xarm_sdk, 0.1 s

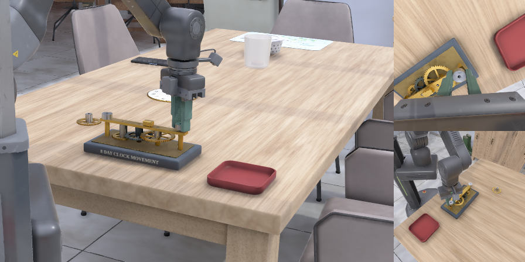R 276 -440 850, 0 0 -100, -94 -35 0, 25. Base. Camera -1093 -39 1301, 90 -29 -31, -29 -96 4
arm.set_servo_cartesian([275.8, -440.2, 850.3, 179.9, 0.0, -69.6])
arm.set_gripper_position(190)
base.move(0.0, 0.0, 0.0)

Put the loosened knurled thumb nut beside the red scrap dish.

arm.set_servo_cartesian([275.8, -441.3, 853.2, 180.0, -0.1, -69.7])
arm.set_gripper_position(145)
base.move(0.0, 0.2, 0.0)
